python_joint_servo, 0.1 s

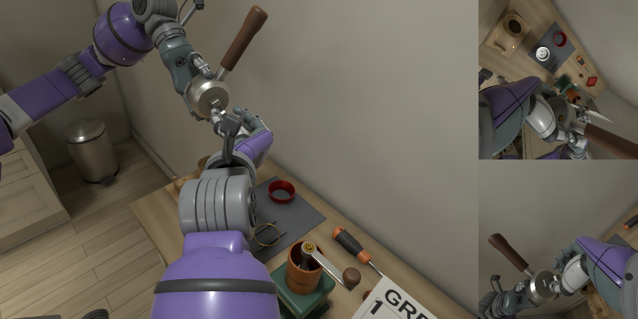R joints 112 57 -59 120 84 -37 120, 522 -25 368, 0 100 -1, 92 -1 -40, 24, tips 14 27 124, 24 65 125, 7 66 125, -10 40 65. L joints 116 45 -49 95 118 -80 142, 523 48 373, 0 -100 1, -13 1 99, 64, tips 18 -11 125, 21 -89 125, 4 -91 125, -12 -85 121. Torso joints 344. Base. Camera 346 -409 646, 34 67 -66, 89 -46 -1
right.servo_j([1.949, 1.000, -1.035, 2.094, 1.472, -0.639, 2.101])
right.gripper.move(0.024)
right.move_thumb(0.014, 0.027, 0.124)
right.move_index(0.024, 0.065, 0.125)
right.move_middle(0.007, 0.066, 0.125)
right.move_ring(-0.010, 0.040, 0.065)
left.servo_j([2.031, 0.782, -0.864, 1.657, 2.051, -1.399, 2.470])
left.gripper.move(0.064)
left.move_thumb(0.018, -0.011, 0.125)
left.move_index(0.021, -0.089, 0.125)
left.move_middle(0.004, -0.091, 0.125)
left.move_ring(-0.012, -0.085, 0.121)
torso.move(0.344)
base.move(0.000, 0.000, 0.000)

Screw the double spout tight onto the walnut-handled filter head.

right.servo_j([1.883, 0.980, -1.031, 2.134, 1.230, -0.518, 2.116])
right.gripper.move(0.023)
right.move_index(0.025, 0.065, 0.125)
right.move_ring(-0.010, 0.040, 0.066)
left.servo_j([2.061, 0.733, -0.885, 1.550, 2.138, -1.498, 2.568])
left.gripper.move(0.049)
left.move_thumb(0.021, -0.060, 0.108)
left.move_index(0.019, -0.059, 0.121)
left.move_middle(0.006, -0.073, 0.123)
left.move_ring(-0.011, -0.078, 0.121)
